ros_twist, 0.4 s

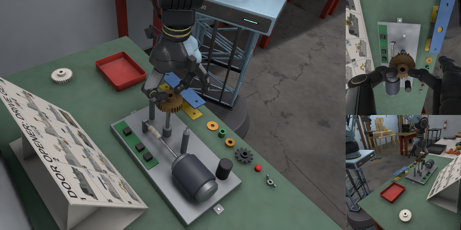R 716 83 195, 1 0 -100, -91 41 -1, 22, tips 0 -25 158, 30 97 176, 0 20 160, -30 95 176. Camera 1167 286 676, -61 -26 -75, -46 89 7

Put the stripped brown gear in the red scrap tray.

twist: {linear: {x: -0.045, y: -0.072, z: 0.034}, angular: {x: 0.01, y: 0.02, z: -0.34}}
gripper: {position: 0.007}
thumb: {thumb_x: 0.000, thumb_y: 0.000, thumb_z: 0.000}
index: {index_x: 0.000, index_y: 0.000, index_z: 0.000}
middle: {middle_x: 0.000, middle_y: 0.000, middle_z: 0.000}
ring: {ring_x: 0.000, ring_y: 0.000, ring_z: 0.000}
